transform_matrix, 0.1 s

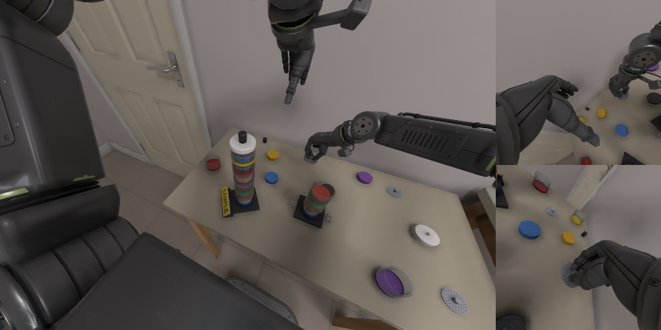R 581 11 76, 1 1 -100, 38 93 1, 3, tips 13 32 104, 20 49 105, 5 45 105, -8 34 48, -18 34 43. L 483 102 332, 0 0 -100, -100 -1 0, 81, tips 13 10 103, 18 -89 104, 3 -90 105, -11 -90 102, -24 -88 86. Base. Camera 124 35 488, 59 29 -75, 44 -90 0
right matrix: -0.926 0.378 0.007 0.581 0.378 0.926 0.006 0.011 -0.004 0.008 -1.000 0.076; gripper: 0.003; thumb: 0.013 0.032 0.104; index: 0.020 0.049 0.105; middle: 0.005 0.045 0.105; ring: -0.008 0.034 0.048; little: -0.018 0.034 0.043
left matrix: 0.007 -1.000 -0.002 0.483 -1.000 -0.007 -0.003 0.102 0.003 0.002 -1.000 0.332; gripper: 0.081; thumb: 0.013 0.010 0.103; index: 0.018 -0.089 0.104; middle: 0.003 -0.090 0.105; ring: -0.011 -0.090 0.102; little: -0.024 -0.088 0.086
base: 0.000 0.000 0.000

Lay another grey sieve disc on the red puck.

right matrix: -0.970 0.241 -0.002 0.526 0.241 0.970 0.003 -0.005 0.003 0.002 -1.000 0.120; gripper: 0.000; thumb: 0.014 0.042 0.101; index: 0.018 0.041 0.103; middle: 0.005 0.040 0.102; ring: -0.009 0.035 0.047
left matrix: 0.007 -1.000 -0.002 0.483 -1.000 -0.007 -0.002 0.101 0.002 0.002 -1.000 0.332
